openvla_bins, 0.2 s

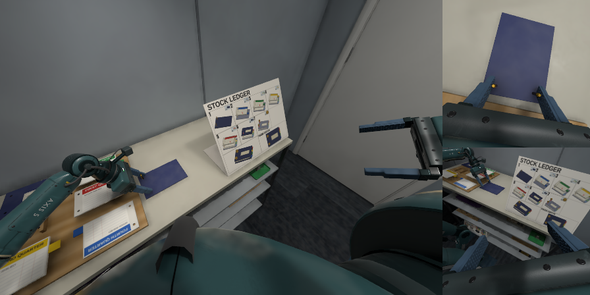R 349 2 350, -74 7 66, 32 -84 44, 110. L -295 135 569, 40 42 82, 59 56 -58, 77. Base. Camera 520, 0 -71 -70

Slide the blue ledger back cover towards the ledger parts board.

128 128 128 128 128 128 255 128 128 128 128 128 128 251 128 128 128
